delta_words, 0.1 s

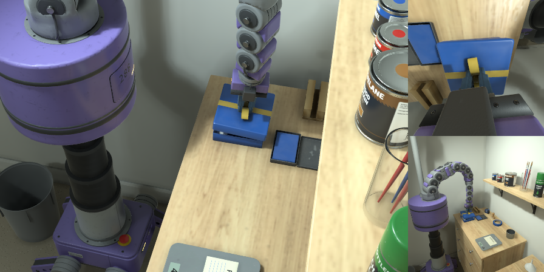R 113 1116 1076, -6 99 10, -99 -7 8, 17. Camera 1212, 0 76 66, 100 0 0

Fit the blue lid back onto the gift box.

R down 7 close 17
